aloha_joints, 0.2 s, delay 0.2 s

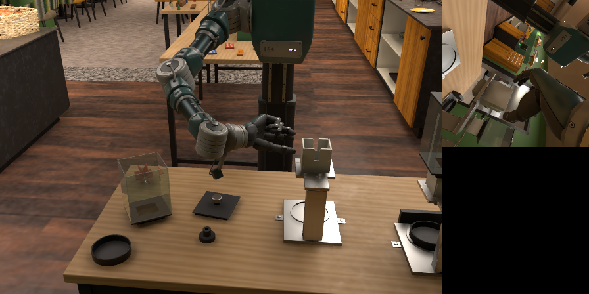R joints 66 21 -77 56 -31 95 -4, 514 77 240, -7 98 -18, -100 -7 -1, 77, tips 15 1 124, 24 93 125, 7 92 125, -10 40 66, -21 39 59. Torso joints 757. Base. Camera 1563 112 749, -88 -18 -45, -19 98 -2
[1.155, 0.358, -1.346, 0.981, -0.533, 1.662, -0.068, 0.80, 0.015, 0.001, 0.124, 0.024, 0.093, 0.125, 0.007, 0.092, 0.125, -0.010, 0.040, 0.066, -0.021, 0.039, 0.059, 0.757, 0.000, 0.000, 0.000]

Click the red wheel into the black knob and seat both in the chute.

[1.157, 0.364, -1.343, 0.982, -0.530, 1.671, -0.067, 0.80, 0.015, 0.001, 0.124, 0.024, 0.092, 0.125, 0.007, 0.093, 0.125, -0.010, 0.041, 0.066, -0.021, 0.039, 0.060, 0.757, 0.000, 0.000, 0.000]
